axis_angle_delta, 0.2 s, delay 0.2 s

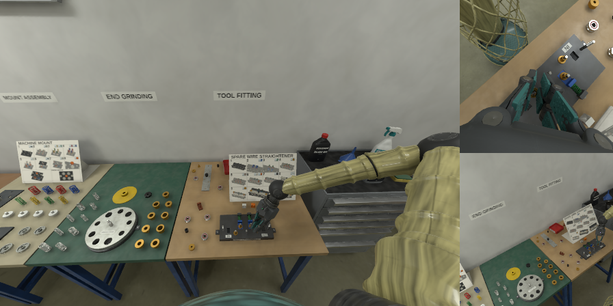R 479 -271 966, -11 41 -90, 97 26 0, 12. Base. Head -17 36. Camera 134 -27 1698, 78 -24 -58, -29 -96 0

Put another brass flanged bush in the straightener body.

position: -0.1 0.2 -0.6; rotation: 0.97 -0.24 0.01 0.5; gripper: 0.0
base: 0.0 0.0 0.0
head: 0.1 0.0
